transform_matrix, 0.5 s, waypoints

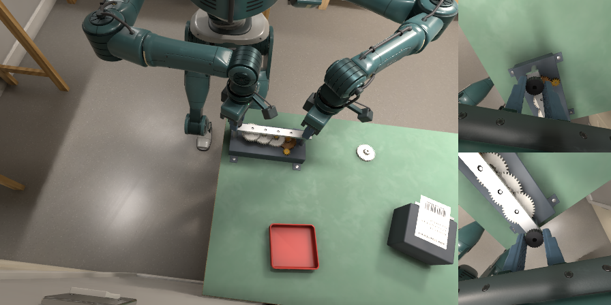R 437 32 118, 1 0 -100, 88 -47 1, 27. L 451 230 119, 0 -1 -100, 81 -59 0, 27. Base. Camera 815 -4 735, -42 3 -91, -4 100 5
right matrix: 0.470 0.882 0.007 0.437 0.882 -0.470 -0.003 0.032 0.001 0.007 -1.000 0.118; gripper: 0.027
left matrix: 0.589 0.808 0.002 0.451 0.808 -0.589 -0.005 0.230 -0.003 0.005 -1.000 0.119; gripper: 0.027
base: 0.000 0.000 0.000

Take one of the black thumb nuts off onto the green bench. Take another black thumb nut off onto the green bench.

right matrix: 0.744 0.668 0.010 0.522 0.668 -0.745 0.000 0.048 0.008 0.007 -1.000 0.070; gripper: 0.023
left matrix: 0.831 0.557 0.006 0.424 0.557 -0.831 -0.001 0.290 0.004 0.005 -1.000 0.090; gripper: 0.023
